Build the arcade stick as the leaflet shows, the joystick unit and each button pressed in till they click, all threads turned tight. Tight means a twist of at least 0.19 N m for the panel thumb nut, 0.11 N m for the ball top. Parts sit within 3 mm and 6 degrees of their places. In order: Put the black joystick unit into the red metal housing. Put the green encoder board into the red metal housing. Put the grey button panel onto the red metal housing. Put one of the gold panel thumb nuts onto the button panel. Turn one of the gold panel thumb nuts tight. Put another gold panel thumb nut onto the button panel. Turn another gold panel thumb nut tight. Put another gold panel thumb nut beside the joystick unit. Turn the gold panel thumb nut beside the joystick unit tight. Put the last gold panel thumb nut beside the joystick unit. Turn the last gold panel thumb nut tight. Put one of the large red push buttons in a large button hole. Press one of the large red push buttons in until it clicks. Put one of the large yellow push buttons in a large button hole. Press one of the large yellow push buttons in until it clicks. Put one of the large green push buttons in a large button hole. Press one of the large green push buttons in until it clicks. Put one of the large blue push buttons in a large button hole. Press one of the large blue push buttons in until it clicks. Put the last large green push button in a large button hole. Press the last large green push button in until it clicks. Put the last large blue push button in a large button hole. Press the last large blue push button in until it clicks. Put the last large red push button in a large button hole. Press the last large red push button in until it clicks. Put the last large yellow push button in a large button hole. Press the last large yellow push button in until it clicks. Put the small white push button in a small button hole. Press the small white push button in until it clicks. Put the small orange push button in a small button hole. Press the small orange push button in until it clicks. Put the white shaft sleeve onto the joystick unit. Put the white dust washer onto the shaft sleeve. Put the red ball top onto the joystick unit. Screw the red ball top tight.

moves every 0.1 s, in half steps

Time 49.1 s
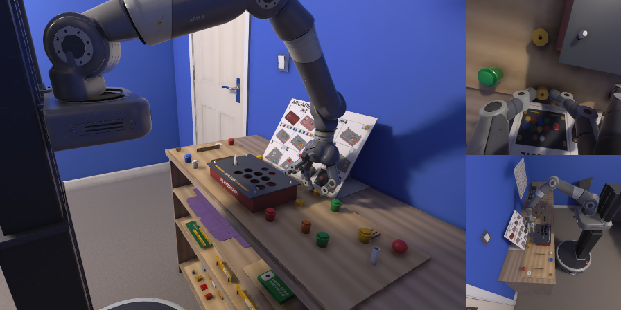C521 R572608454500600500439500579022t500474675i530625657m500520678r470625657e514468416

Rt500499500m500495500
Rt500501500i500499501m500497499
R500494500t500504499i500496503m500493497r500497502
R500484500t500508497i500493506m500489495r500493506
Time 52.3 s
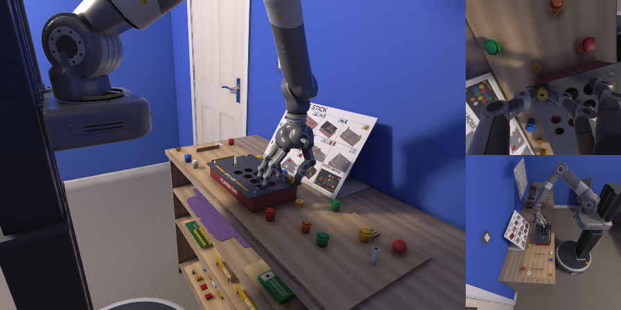C521 R547592445500600500401500486018t500476676i530595676m500518677r470595676e505446401

R500502500499560498500
R498500501500584500500
R500502500500602500500
R500502500500610500500
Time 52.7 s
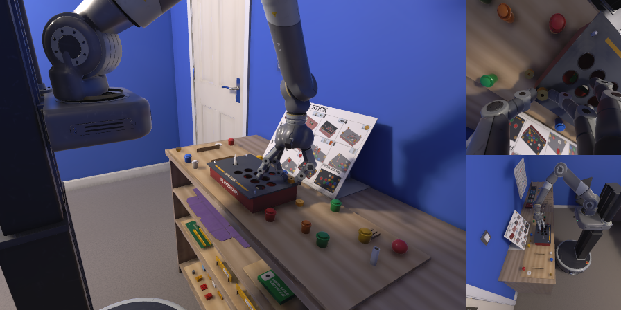C521 R547593446500600500414501552018t500476675i530595676m500518677r470595676e503443407

R501500502500610500500
R501500502500610500500
R502502499500610500500
R502502499500610500500
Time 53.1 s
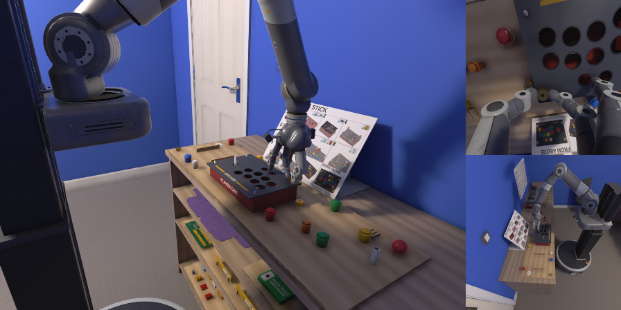C521 R547592446500600500483500599018t500477675i530595676m500518677r470595676e501441416

R502500499500608500500
R502500499500608500500
R502502499500610500500
R501502497500610500500
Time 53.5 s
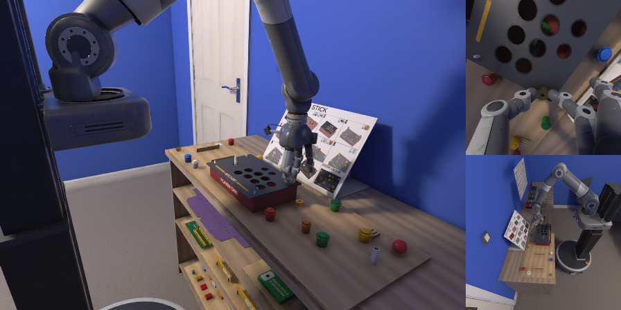C521 R547592446500600500563500578018t500477675i530595676m500519677r470595676e498441424

R501500497498610501500
R500500496498608501500
R500502496500610500500
R500502496500610500500
